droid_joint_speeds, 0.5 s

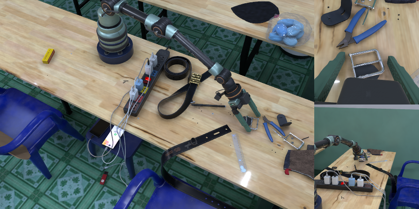R joints 7 86 29 23 -3, 736 -84 496, 67 -8 -74, -7 -100 4, 79. Camera 818 -879 1596, -34 50 -80, 86 51 -5

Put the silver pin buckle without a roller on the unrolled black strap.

[0.00, 0.00, 0.00, 0.01, -0.01, 0.41]
